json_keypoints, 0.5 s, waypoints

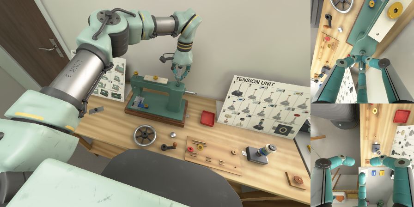R 304 -350 397, 0 0 -100, 86 -51 0, 40, tips 0 -28 133, 24 14 133, -24 14 133. L 602 38 296, -3 -1 -100, 50 87 -2, 0, tips 0 7 145, 7 -4 146, -7 -4 146. Base. Head 16 51. Camera 99 18 695, 61 17 -77, 27 -96 0
{"right": {"points": [303.4, -349.6, 516.6, 277.8, -334.4, 396.6, 329.6, -365.1, 396.7], "thumb": [0.0, -28.2, 132.5], "index": [24.1, 14.1, 132.6], "middle": [-24.5, 14.0, 132.7]}, "left": {"points": [605.5, 39.5, 415.6, 607.0, 47.1, 295.4, 597.1, 29.8, 295.9], "thumb": [0.0, 7.3, 145.4], "index": [7.0, -4.3, 146.0], "middle": [-6.8, -4.1, 146.0]}, "base": [0.0, 0.0, 0.000], "head": [0.276, 0.883]}

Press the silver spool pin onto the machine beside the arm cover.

{"right": {"points": [304.8, -348.7, 517.3, 279.1, -333.6, 397.2, 330.9, -364.4, 397.4], "thumb": [0.0, -28.1, 132.6], "index": [24.2, 13.0, 132.2], "middle": [-24.8, 13.9, 132.1]}, "left": {"points": [605.8, 39.3, 415.6, 610.7, 53.5, 295.3, 593.4, 23.4, 296.0], "thumb": [0.0, -9.9, 135.0], "index": [-16.2, 9.4, 128.0], "middle": [16.1, 8.3, 129.1]}, "base": [0.0, 0.5, 0.000]}
